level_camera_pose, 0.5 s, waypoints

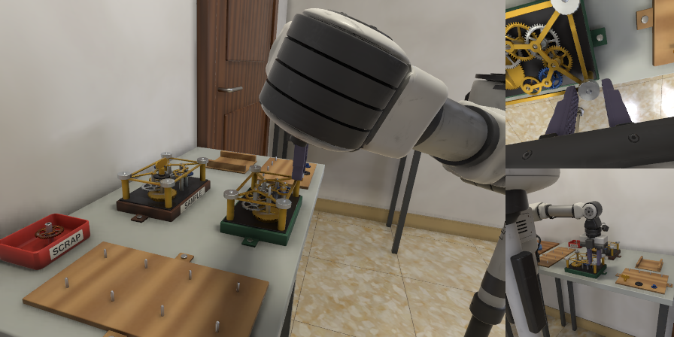R 107 213 616, 0 100 0, 28 0 96, 30. Base. Camera 294, 2 33 94, 100 -6 0
R527553404500600500528500596030 B500500500

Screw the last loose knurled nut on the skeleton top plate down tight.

R527553404499600500421499561030
